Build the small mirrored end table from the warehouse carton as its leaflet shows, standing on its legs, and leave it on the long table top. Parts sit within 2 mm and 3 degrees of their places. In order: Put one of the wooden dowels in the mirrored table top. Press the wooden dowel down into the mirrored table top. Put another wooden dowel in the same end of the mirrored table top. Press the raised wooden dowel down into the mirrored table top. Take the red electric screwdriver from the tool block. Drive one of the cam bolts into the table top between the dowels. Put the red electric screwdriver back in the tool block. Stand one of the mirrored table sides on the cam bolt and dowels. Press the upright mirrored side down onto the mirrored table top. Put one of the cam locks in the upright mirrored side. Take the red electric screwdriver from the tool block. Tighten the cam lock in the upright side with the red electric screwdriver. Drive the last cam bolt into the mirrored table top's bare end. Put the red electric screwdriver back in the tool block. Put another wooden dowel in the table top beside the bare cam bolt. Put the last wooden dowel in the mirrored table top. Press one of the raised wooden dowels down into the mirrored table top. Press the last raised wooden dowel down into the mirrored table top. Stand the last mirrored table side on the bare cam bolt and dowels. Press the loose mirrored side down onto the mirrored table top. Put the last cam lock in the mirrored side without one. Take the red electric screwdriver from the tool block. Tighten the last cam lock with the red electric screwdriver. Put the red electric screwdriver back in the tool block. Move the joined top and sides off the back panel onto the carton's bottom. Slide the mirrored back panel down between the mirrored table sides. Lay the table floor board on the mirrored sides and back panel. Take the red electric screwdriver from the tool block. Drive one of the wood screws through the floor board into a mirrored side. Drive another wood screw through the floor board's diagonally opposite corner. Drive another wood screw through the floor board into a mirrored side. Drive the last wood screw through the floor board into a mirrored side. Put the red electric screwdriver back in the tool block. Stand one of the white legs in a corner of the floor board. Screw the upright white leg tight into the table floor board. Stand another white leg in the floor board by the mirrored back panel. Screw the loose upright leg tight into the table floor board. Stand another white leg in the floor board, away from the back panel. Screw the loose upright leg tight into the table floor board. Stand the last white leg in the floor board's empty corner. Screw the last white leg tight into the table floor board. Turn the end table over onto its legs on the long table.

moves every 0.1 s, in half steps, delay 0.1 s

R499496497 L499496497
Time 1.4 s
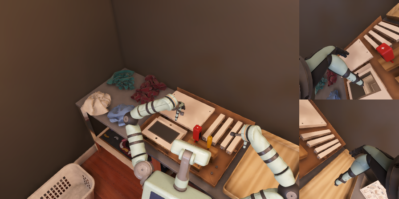C543 R603762438500600500553500585081t513490603i518589604m503590605e625757365 L519761492500600500448500415081t513510603i518411604m503410605e445757482

hold
R499498497503504504500
R501500498504510511500
R504502497505516516500 L498498499
R507504495507522521500
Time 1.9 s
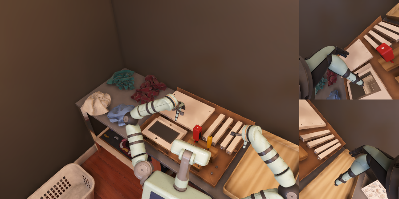C543 R603762438496600501556501583081t513490603i518589604m503590605e625757365 L519761492500600500448500415081t513510603i518411604m503410605e445757482

R510504494508528529500
R510504494509534536500
R512506493511540541500
R518506491511548546500e512522477
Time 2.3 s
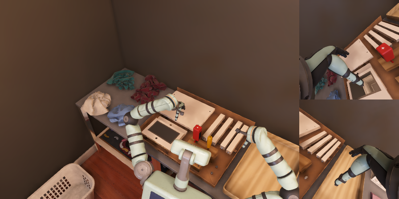C543 R604763438476596510571510570081t513490603i518589604m503590605e628761362 L519761492500600500448500415081t513510603i518411604m503410605e445758483

R521504488511554550500e510522471
R522502487511560555500e510524471
R528502485509566558500
R531500482509572563500
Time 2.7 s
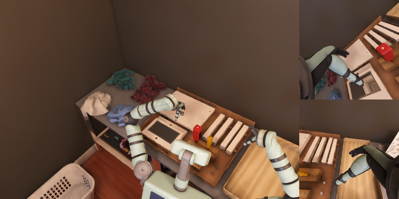C543 R609764436448577537585540534081t513490603i518589604m503590605e630767354 L519761492500600500448500415081t513510603i518411604m503410605e445757482

R534502477507576566500
R537500474505580567500
R539500470501584570500
R537500465498588572500
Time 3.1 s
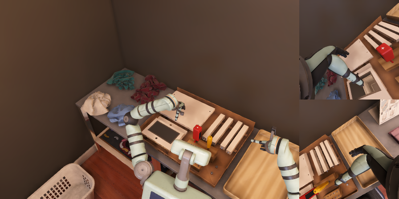C543 R616764433447550569566575497081t513490603i518589604m503590605e631771346 L519761492500600500448500415081t513510603i518411604m503410605e445758483

R536498460496590572500
R533498456493590572500
R528500453492590574500
R521498453490590573500
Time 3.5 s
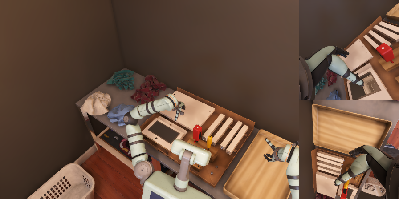C543 R626764425482531593503595469081t513490603i518589604m503590605e628773335 L519761492500600500448500415081t513510603i518411604m503410605e445758483

R513496451489588572500
R503496453487588572500e477486466
R494494454485586571500e470478465
R486490457485582571500e471476472
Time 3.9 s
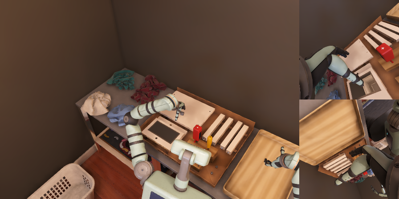C543 R631765415527541587435575485081t513490603i518589604m503590605e623771325 L519761492500600500448500415081t513510603i518411604m503410605e445758483

R479488461484580568500e473478478
R474488467482578563500e473476482
R469488471482574558500e473474487
R465486476483570556500e472472488
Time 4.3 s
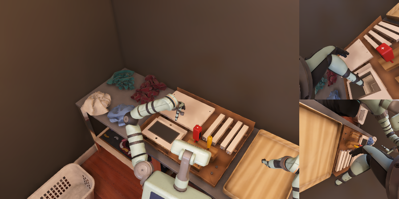C543 R628763405544569557410534529081t513490603i518589604m503590605e616765319 L519761492500600500448500415081t513510603i518411604m503410605e445758483

R462486481485566553500e470472492
R462486488485562548500e473472496
R462486492485558544500
R464486496487552540500
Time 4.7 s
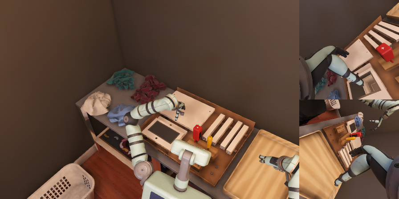C543 R620762401533591526428507569081t513490603i518589604m503590605e609759316 L519761492500600500448500415081t513510603i518411604m503410605e445758483

R467488499487546536500
R469488500489540530500
R472490502490536524500e486484506
R477492502492530521500
